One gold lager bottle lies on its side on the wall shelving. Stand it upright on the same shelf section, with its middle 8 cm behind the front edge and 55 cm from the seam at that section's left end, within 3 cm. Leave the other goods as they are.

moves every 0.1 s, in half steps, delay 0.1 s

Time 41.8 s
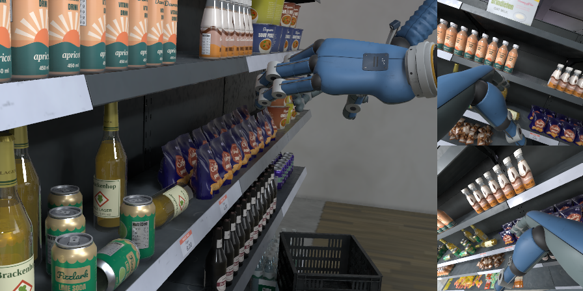C512 R579538628465552422410505544154t526483696i537667699m507668700r478668694e709428660 L545527511469554579594529517153t526517696i537333699m507332700r478331694e631480362

Re537546561
Re535548561
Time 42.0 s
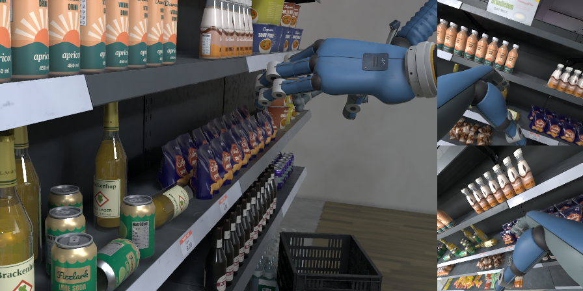C512 R579538628465552422410505544154t526483696i537667699m507668700r478668694e713432665 L545527511469554579594529517153t526517696i537333699m507332700r478331694e631480362

R502496498t500505501i500495501m500495500r500495500e528546554
R494498494502498500500t500511502i500489501m500488500r500488500e505530533
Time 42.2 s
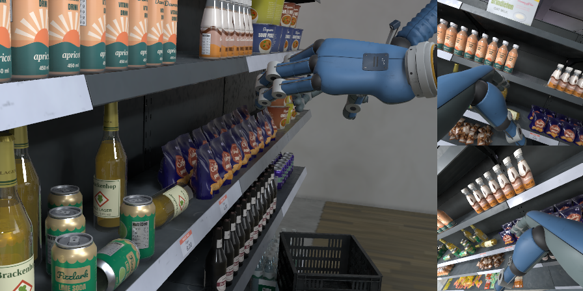C512 R579538628465552422410505544154t526483696i537667699m507668700r478668694e715434668 L545527511469554579594529517153t526517696i537333699m507332700r478331694e631480362

R485502485504498498500t500511501i500488501m500488500r500488500e473508506
R467506467508494495500t500514500i500488500m500488500r500488500e437488479
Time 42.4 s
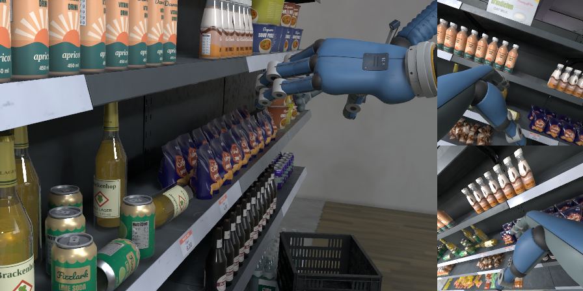C512 R578538627466553422410505543138t527493698i537656700m507657700r478658694e716437671 L545527511469554578594529517153t526517696i537333699m507332700r478331694e631480362

R450512450513492491500t500511500i500489500m500488500r500488500e416482469
R433516432517490487500t500512500i500489500m500488500r500488500e394476451
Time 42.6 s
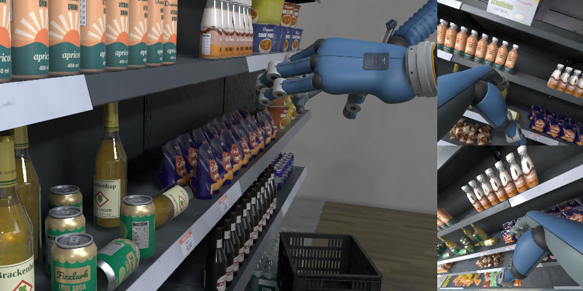C512 R576539625468555423409506542127t527499698i537651700m507653700r478653694e714436670 L545527511469554578594529517153t526517696i537333699m507332700r478331694e631480363

R424520424521490486500t500513500i500489500m500488500r500488500e375468428
R418522417523492486500t500512500i500489500m500488500r500488500e367466407
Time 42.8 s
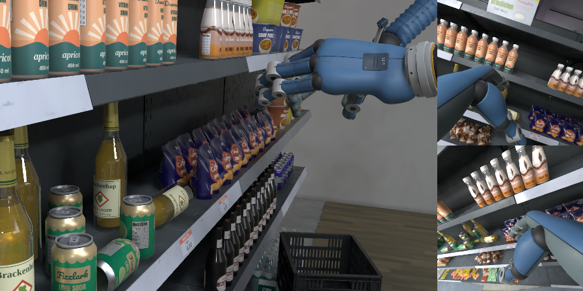C512 R570541619473560425408508539113t527505698i537644700m507645700r478645694e705434666 L544527511469554578594529517153t526517696i537333699m507332700r478331694e631480363

R417524411523492488500t500501500i500501500m500499500r500495500e366470393
R419528409525494490500t500507500i500496500m500498500r500495500e373480385
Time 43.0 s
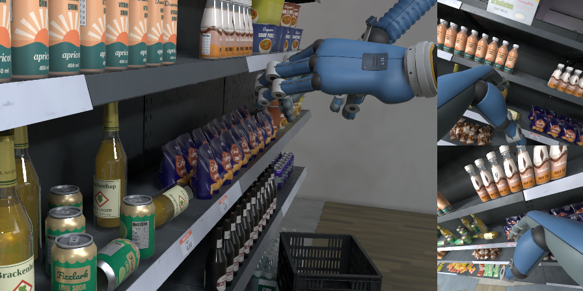C512 R563544612479566428407510536098t527513698i537637700m507637700r478637694e694430658 L544527511469554578594529517153t526517696i537333699m507332700r478331694e631479363

R421528409525494492500t500502500i500496500m500496500r500497500e379488380
R423528410525496494500i500496500m500495500
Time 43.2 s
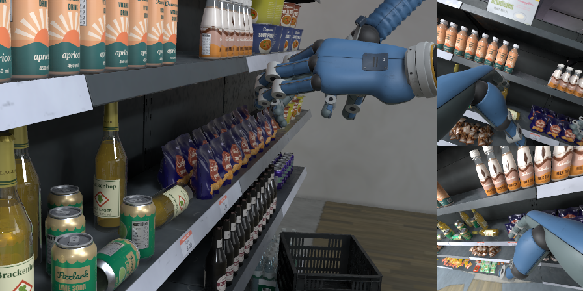C512 R554548602485573433407511534095t527516698i537636700m507637700r478635694e678426641 L544527511469554578594529517153t526517696i537333699m507332700r478331694e631480363

R425528408524496496500m500499500
R429528408524496498500t500510500i500495500m500498500
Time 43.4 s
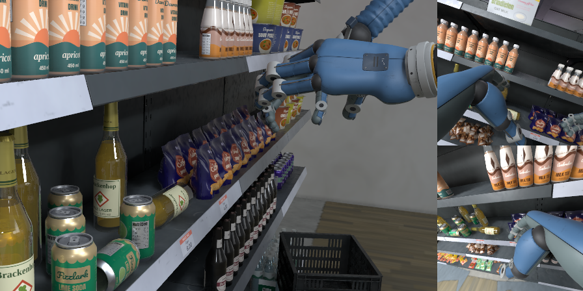C512 R549550596487577437406511533093t527516698i537634700m507634700r478634694e674426635 L544527511469554578594529517153t526517696i537333699m507332700r478331694e631480363

R431530408524498500500t499500500i500500499m500499500
R431530408524498502500t500506500i500496500m500496500e419526387
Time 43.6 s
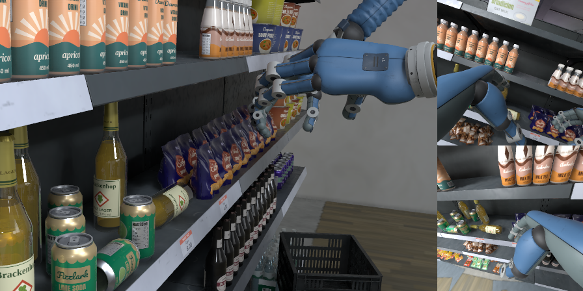C512 R542555586490582444406510531086t527521698i537632700m507634700r478634694e663426618 L544527511469554578594529517153t526517696i537333699m507332700r478331694e631479363

R429536408524500504500t500496500i500501500m500499500e422534393
R427540410524498506500e423546412
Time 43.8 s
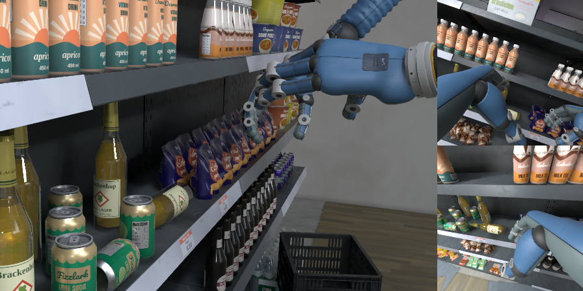C512 R535558579491586450405508531086t527520698i537632700m507632700r478634694e657428607 L544527511469554578594529517153t526517696i537333699m507332700r478331694e631479363

R427548412523500508500e424556444
R422550420523500512500e422570496
